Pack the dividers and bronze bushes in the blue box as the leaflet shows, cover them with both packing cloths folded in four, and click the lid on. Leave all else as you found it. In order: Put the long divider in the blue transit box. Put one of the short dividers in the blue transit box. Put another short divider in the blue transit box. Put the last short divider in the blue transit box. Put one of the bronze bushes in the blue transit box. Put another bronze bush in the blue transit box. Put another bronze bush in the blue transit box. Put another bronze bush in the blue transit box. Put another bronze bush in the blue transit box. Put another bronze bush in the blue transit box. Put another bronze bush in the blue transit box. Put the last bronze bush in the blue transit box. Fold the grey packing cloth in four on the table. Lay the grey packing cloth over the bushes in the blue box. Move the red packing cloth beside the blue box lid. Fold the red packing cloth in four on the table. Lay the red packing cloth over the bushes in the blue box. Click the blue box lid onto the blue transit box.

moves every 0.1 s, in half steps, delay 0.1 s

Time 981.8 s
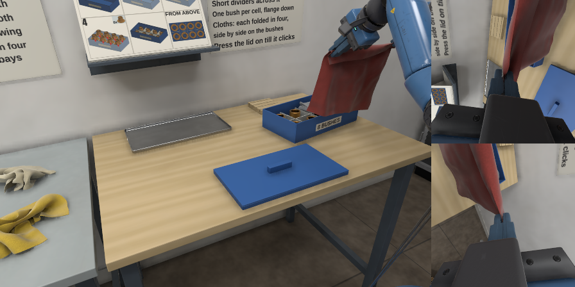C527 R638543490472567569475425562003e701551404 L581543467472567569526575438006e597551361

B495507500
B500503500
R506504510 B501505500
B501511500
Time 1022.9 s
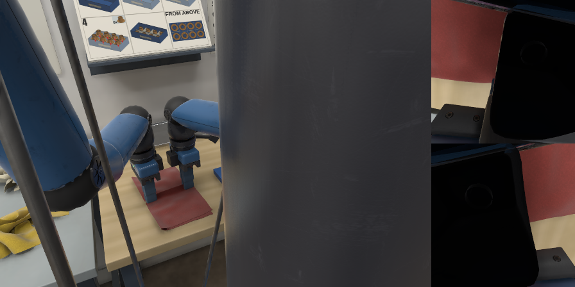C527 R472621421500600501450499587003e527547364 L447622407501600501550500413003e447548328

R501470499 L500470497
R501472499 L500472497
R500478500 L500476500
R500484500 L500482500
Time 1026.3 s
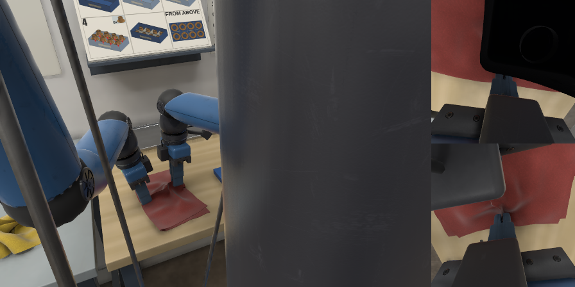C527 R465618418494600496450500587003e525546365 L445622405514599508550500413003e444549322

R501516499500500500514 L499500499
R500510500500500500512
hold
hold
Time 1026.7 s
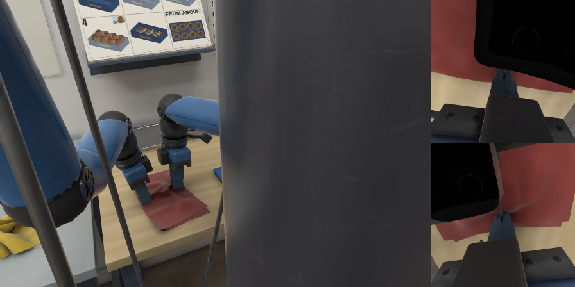C527 R464620418494600497450500587003e525546366 L445622405514599508550500413003e444549322

hold
hold
hold
hold
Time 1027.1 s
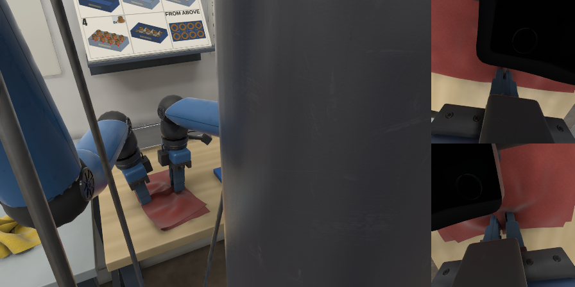C527 R465621418494600496450500587015e525546366 L444622405514599508550500413003e444549322

hold
hold
hold
hold
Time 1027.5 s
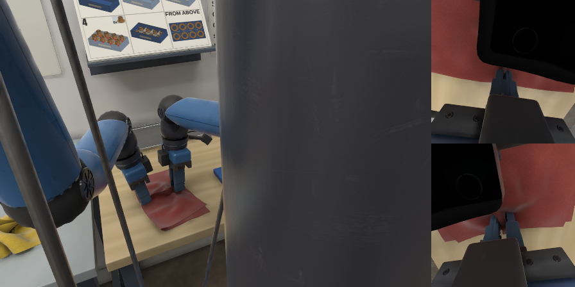C527 R465621418494600496450500587015e525546366 L444622405514599508550500413003e444549322

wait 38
R501500499500500500517
hold
hold
hold
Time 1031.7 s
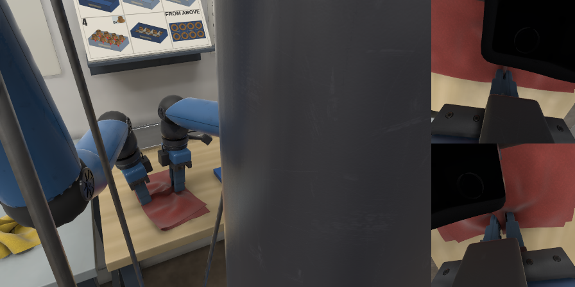C527 R465621417494600496450500587021e525546365 L444622405514599508550500413003e444549322

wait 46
R500498500500500500513
hold
R500494500
R500486500
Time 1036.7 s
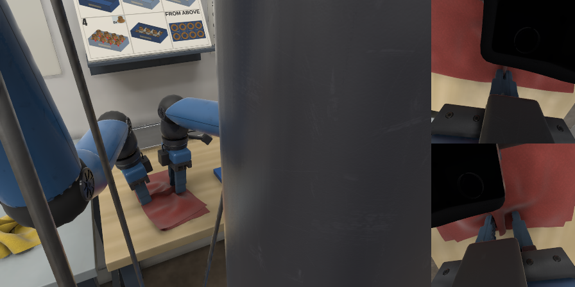C527 R465621417494600496450500587032e525546365 L444622405514599508550500413003e444549322

R500480500
R500478500
R503480500
R514490506
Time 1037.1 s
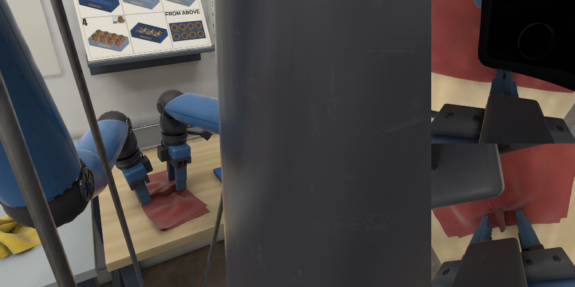C527 R465617417494600496450500587045e526547365 L444622405514599508550500413003e444549322

R525500513
R516502509
R505500503
hold
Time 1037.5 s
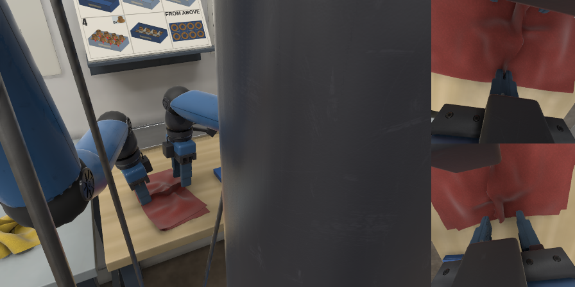C527 R468616419494600496450500587045e527547365 L444622405514599508550500413003e444549322

hold
R497506497
R495516497500500503500
R495522497498500504500
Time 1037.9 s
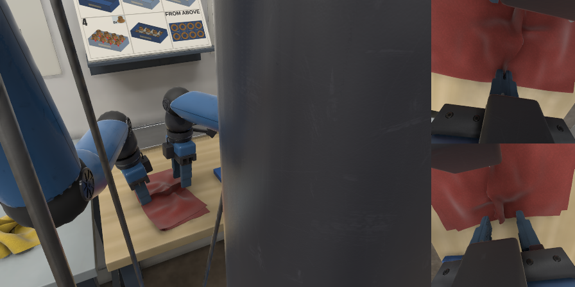C527 R468618419493600496450500587045e527547365 L444622405514599508550500413003e444549322

R496522496498500504500
R497516497
R499512499499500501500
R500510500
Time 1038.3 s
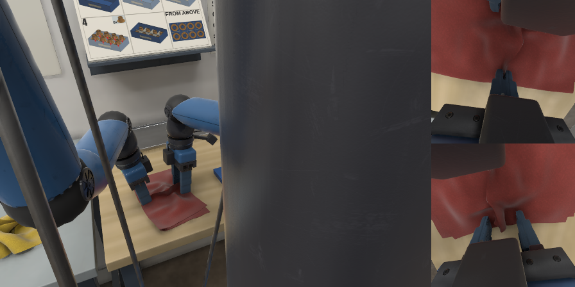C527 R467622418491599495450500587045e527547365 L444622405514599508550500413003e444549322

R500510500
hold
hold
hold
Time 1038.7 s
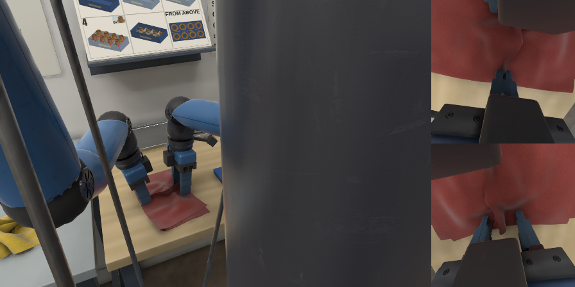C527 R467623418491599495450500587044e527547365 L445622405514599508550500413003e444549322

R500504500500500500494
hold
hold
hold
hold
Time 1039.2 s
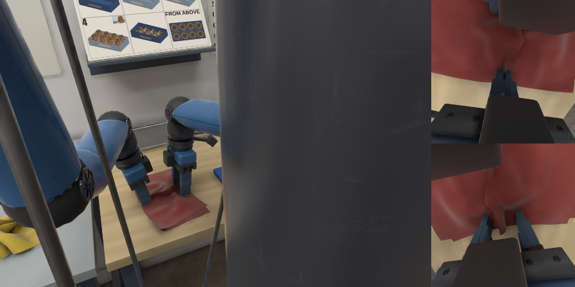C527 R467623419491599496450499587039e527547365 L444622405514599508550500413003e444549322

hold
R501504499500500500495
hold
hold
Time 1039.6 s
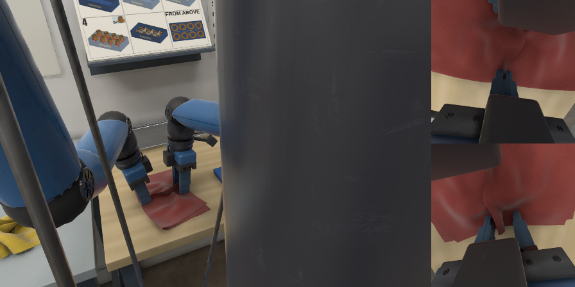C527 R467623419491599496450499587034e527547365 L444622405514599508550500413003e444549322

R501504499499500499495
hold
hold
R501504499499500501494
